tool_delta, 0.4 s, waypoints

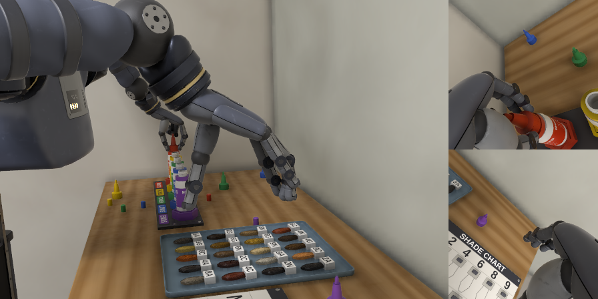R 8 158 556, 0 100 0, 95 0 30, 96, tips 15 -12 123, 21 106 124, 4 106 125, -13 107 122, -28 104 102. L -179 261 1526, 0 100 1, -92 0 -39, 23, tips 15 -27 124, 25 -64 126, 7 -65 125, -10 -42 56, -22 -41 51. Base. Camera 395, -1 18 98, 100 5 0

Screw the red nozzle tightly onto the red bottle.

R500500500 L501500501500501594485t501481495i497511497m500507497r500500500l501501501 B500500500
